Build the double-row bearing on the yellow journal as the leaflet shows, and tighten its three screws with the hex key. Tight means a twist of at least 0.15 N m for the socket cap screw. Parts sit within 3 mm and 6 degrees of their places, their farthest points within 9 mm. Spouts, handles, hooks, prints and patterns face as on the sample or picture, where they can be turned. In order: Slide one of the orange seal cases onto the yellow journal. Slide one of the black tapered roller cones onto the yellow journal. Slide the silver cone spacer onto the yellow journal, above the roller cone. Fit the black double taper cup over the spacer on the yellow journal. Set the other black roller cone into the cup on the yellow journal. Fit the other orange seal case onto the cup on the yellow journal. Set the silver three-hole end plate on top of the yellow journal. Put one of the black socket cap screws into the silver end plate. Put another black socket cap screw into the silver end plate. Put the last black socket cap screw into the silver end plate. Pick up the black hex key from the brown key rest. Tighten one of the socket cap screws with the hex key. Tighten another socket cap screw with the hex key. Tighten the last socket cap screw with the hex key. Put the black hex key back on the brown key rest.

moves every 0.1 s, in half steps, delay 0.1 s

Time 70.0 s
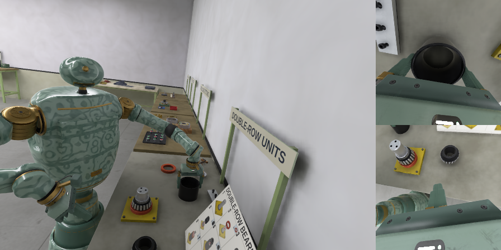C517 R437627382558577528543500410000e335577346 L524651473501600501402501480107e489597537

L470426478
L447400463
L429400451
L425410447
L421422445e513468464
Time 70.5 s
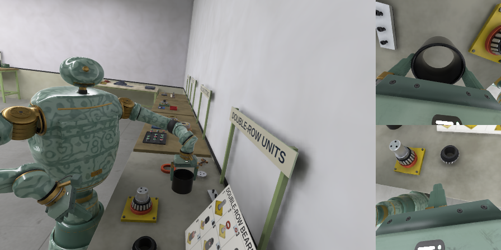C517 R437627382558577528543500410000e335577346 L510634464500600501402501480107e493587533

L421424443e513468456
L415428441e513460450
L413432441e511452444
L411438439e507450440
L411446439e501454432
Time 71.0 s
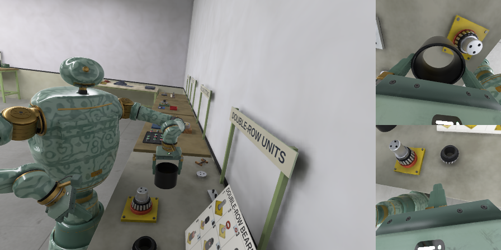C517 R437627382558577528543500410000e335577346 L489619449501600501402501479107e495578519

L409462439e495466426
L413480443e491480428
L433504457e489500446
L458514473e491510466
L482508490e496508488
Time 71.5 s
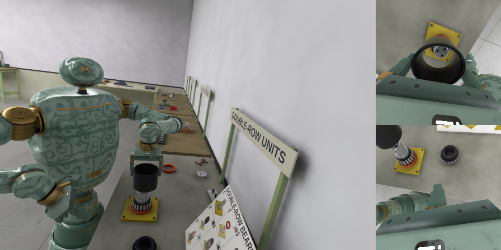C517 R437627382558576528543500410000e335577346 L470619436501600500402501480107e493577504

L492496498e500498496
Le500492498
Le502492502
Le502492502
Le502492502
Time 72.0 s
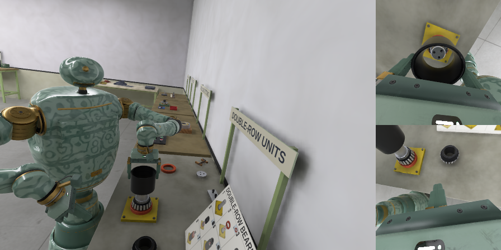C517 R437627382558577528543500410000e335577346 L469620436501600500402501480107e493578503

Le502492502
L498488502e502492502
L498498504e502500504
L498506506e502506508
L498512506e500512508
L498512504e498512504
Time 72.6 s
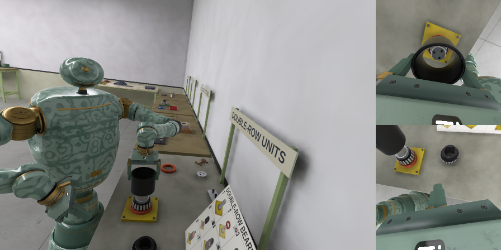C517 R437627382558577528543500410000e335577346 L470624436501600500402501480107e493580504

L498512502e498510502
L498512500e500510502
L498512500e500510502
L498512502e498510502
L498510502e498510504
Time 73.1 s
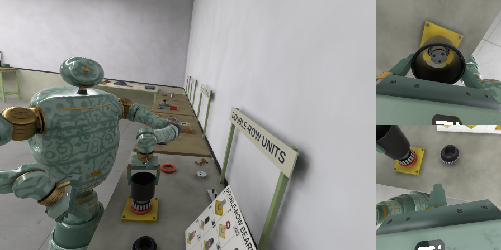C517 R437627382558577528543500410000e335577346 L470630436501600500402501480107e492585505

L498510502e498510504
L498512500e498510502
L498512500e498510502
L498514502e498512502
L498516502e496514504
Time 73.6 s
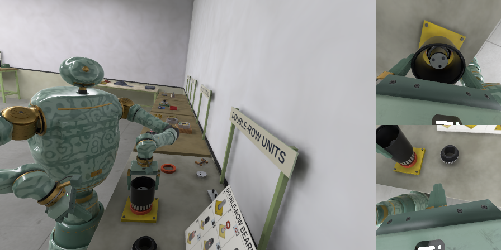C517 R437627382558577528543500410000e335577346 L470637436501600500402501480107e490590505

L498520502e496516504
L498522500e494518504
L498518502e496514504
L498508500e498506502
L498504502e500504502
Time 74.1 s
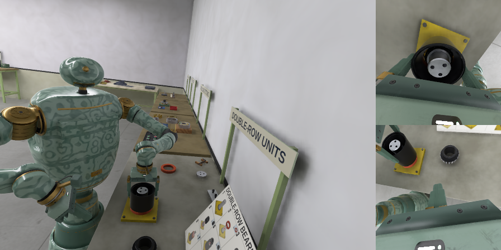C517 R437627382558577528543500410000e335577346 L470644437501600500402501480107e488596506

L498502500e500504502
L500506502e498506504
L500508502e498506504
L500508502e498506504
Le500506504
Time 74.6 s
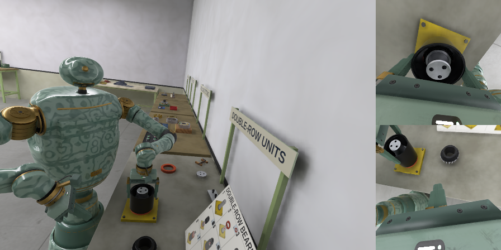C517 R436627382558576528543500410000e335577346 L469645436501600500402501480107e488597506

Le500506504
Le500506504
Le500506504
Le498504504
hold
L500506502
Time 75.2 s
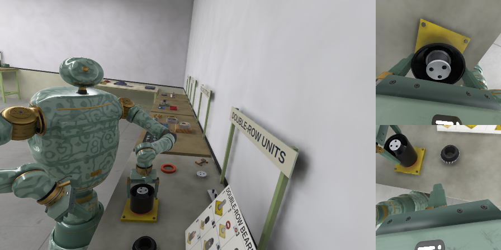C517 R436627382558576528543500410000e335577346 L469645436501600500402501480107e488597506

L500512502500500500510
L500506502
L500500504
hold
L498496502
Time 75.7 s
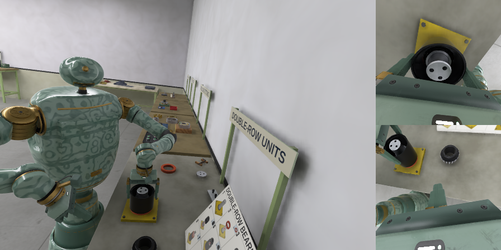C517 R437627382558577528543500410000e335577346 L470645436501600500402501480110e488597506

hold
hold
hold
hold
R518506502496500508500 L500480502
R540512505492500516500 L500460504
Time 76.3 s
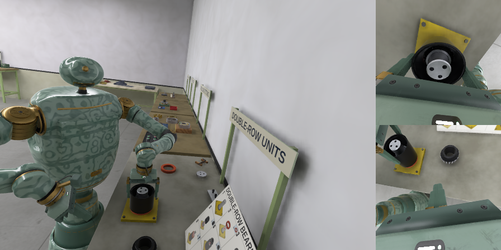C517 R437627382558577528543500410000e338577346 L469645437501600500402501480110e489596506

R564520507490500524500 L506446520
R578526509486500530540 L509446544
R586528511483500534540 L519464574
R590526511481500534540 L522488596
R588526509481500534540 L524508606
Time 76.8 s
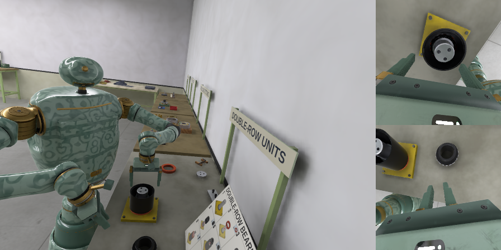C517 R455634383536591518544501410050e372582347 L472634447501600500402501480110e493587519

R586526509481502536539 L522514606
R586526507483502536500 L522516606502500500500e484510612
R584526507483500532500 L522518606
R568520507486500526500 L522520604
R550514507488500520500 L522520604
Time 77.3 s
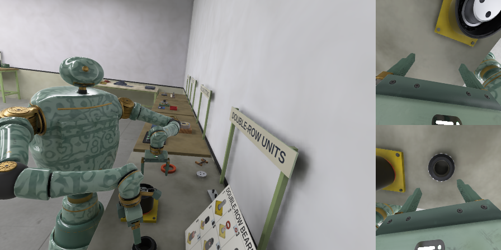C517 R476640385509599505543501410088e402580360 L478637472501600500402500480110e491589543

R526506502 L520518602
L520518602
L520518602
L522518602
R500500500500500500500 L522518602
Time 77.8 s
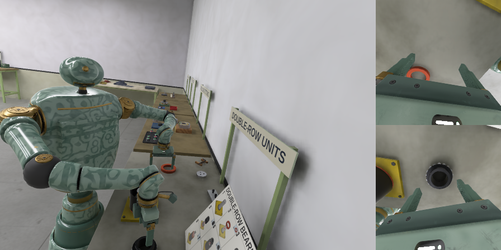C517 R483642386500600500543500410088e412579370 L485643502501600500402500480110e475580576

L522518602
L520516600
L520514594
L517510576
L511508552
